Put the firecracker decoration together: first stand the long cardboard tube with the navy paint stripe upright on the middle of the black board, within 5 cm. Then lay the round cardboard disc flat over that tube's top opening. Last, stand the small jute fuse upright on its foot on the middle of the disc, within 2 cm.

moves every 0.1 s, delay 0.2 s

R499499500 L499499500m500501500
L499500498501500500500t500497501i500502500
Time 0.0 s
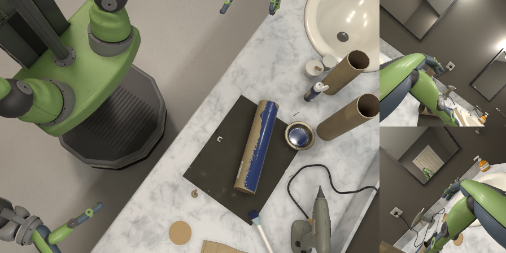C574 R456686236594522526528492404118t515472641i523610644m506610644e348622304 L545682388485511402406529518118t515527641i523390644m506390644e461623457

L499502494503499499500t500494502i500505501m500502500
L500505486507498498500t500499500i500501500m500501500
L501509476511497497500t500501500i500501500m500502500
L502512467515497496500m500502500
L503515461517496495500t500499501i500502500m500503500
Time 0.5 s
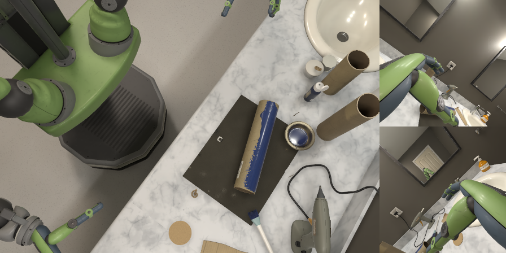C574 R456686236594522526528493404118t515472641i523610644m506610644e348622304 L545683385486515402406530518116t515523642i523393644m506391644e460623457

L503516457519495494500
L503517455520495494500t500498501i500499500m500501500
L503517454521495494500i500501500
L503517454521495494500t500495501i500503500m500502500
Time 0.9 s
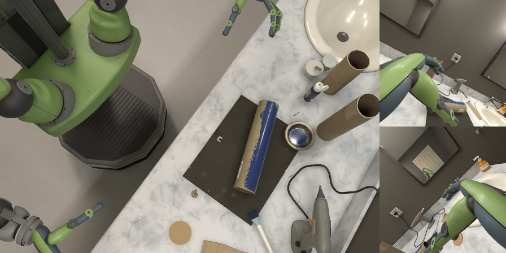C574 R456686236594522526528493404118t515472641i523610644m506610644e348622304 L546689374491532406407531520116t515525642i523394644m506394644e459623456

L502516457519495494500t500499500i500502500m500503500
L501515462517495495500t500499500m500502500
L501513467515496496500t500501500i500501500
L500509477511497497500
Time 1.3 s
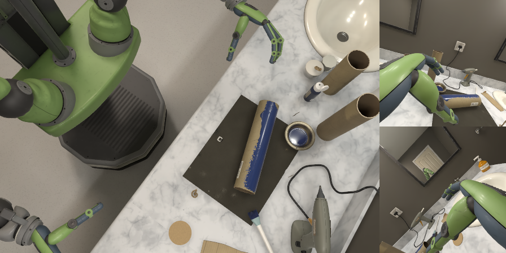C574 R456686236594522526528493404118t515472641i523610644m506610644e348622304 L548696358499556417408532522110t515520643i523396644m506395644e462623454

L500504488
hold
hold
hold
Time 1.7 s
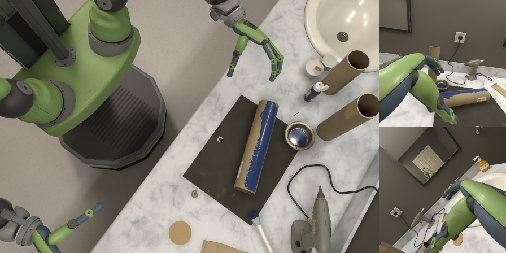C574 R456686236594522526528493404118t515472641i523610644m506610644e348622304 L549702347506569428408532524110t515521643i523397644m506396644e466623451

hold
hold
Le498499497
hold
hold
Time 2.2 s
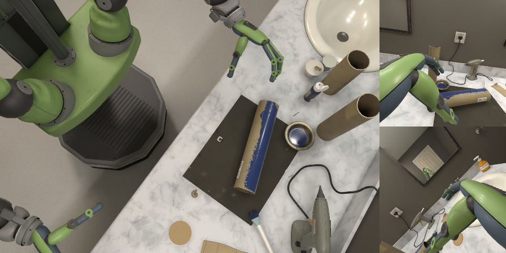C574 R456686236594522526528493404118t515472641i523610644m506610644e348622304 L549702347506569428408532523110t515521643i523397644m506396644e466623451

hold
hold
hold
hold
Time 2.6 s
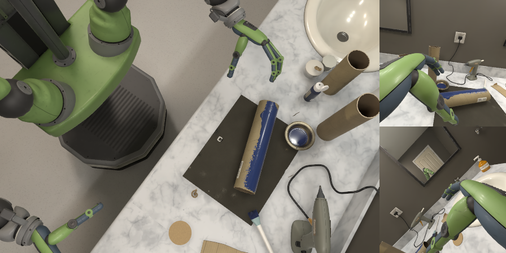C574 R456686236594522526528493404118t515472641i523610644m506610644e348622304 L549702347506569428408533524110t515521643i523397644m506396644e466623450

Le498498496
hold
hold
hold
hold
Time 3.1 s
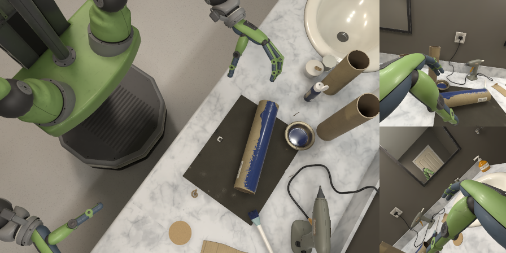C574 R456686236594522526528493404118t515472641i523610644m506610644e348622304 L549702347506569428408532523110t515521643i523397644m506396644e466623450

hold
Le498499496
hold
hold
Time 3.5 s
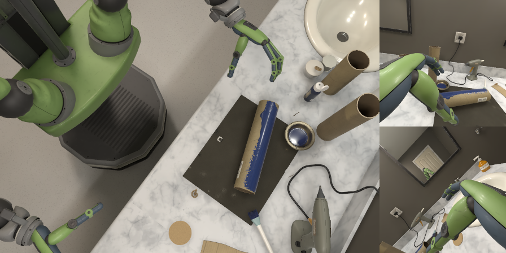C574 R456686236594522526528493404118t515472641i523610644m506610644e348622304 L549702347506569428408532523110t515521643i523397644m506396644e466623449

hold
Le497498496
hold
Le496498493
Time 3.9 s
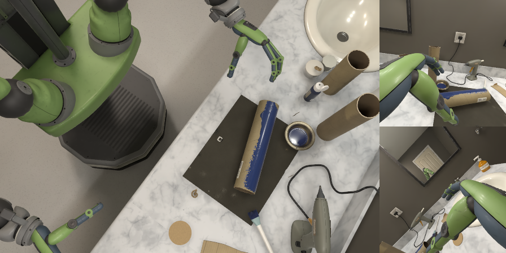C574 R456686236594522526528493404118t515472641i523610644m506610644e348622304 L549702347506569428408532523110t515521643i523397644m506396644e465622448

hold
Le496498493
Le496497492
Le495496490
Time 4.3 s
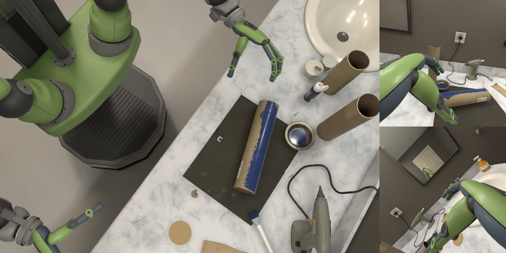C574 R456686236594522526528493404118t515472641i523610644m506610644e348623304 L549702347506569428408532523110t515521643i523397644m506396644e464622447

Le494496489
Le493496487
Le491496484
Le490495480
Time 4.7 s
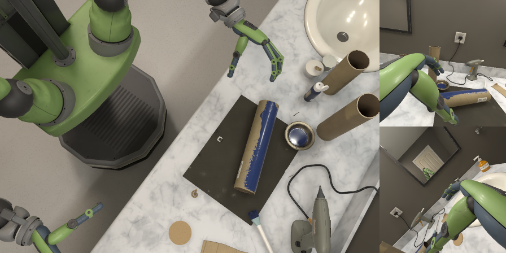C574 R456686236594522526528493404118t515472641i523610644m506610644e348622304 L549702347506569428408532523110t515521643i523397644m506396644e462621443

Le488495476
L499501495503500499500e485495464
L500507479509498497500t500496501i500503500m500502500e481496441
L502514463516496496500t500498500e477500421
